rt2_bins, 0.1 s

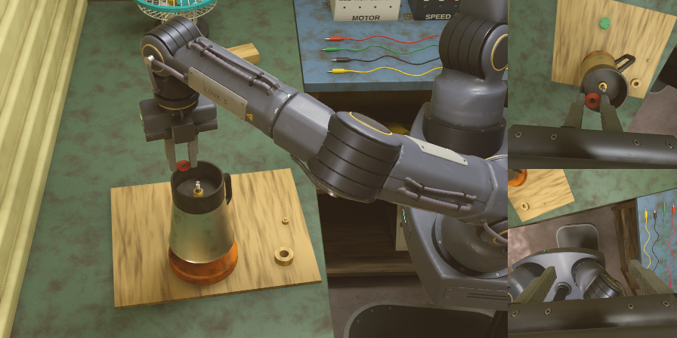R 255 -181 455, 0 0 -100, 0 -100 0, 110. L 566 156 268, 0 0 -100, -93 -37 0, 22. Base. Camera 365 1012 1108, 7 -71 -70, -99 -10 0

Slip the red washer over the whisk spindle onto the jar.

0 128 128 128 128 128 128 0 123 126 125 128 127 138 209 128 128 128
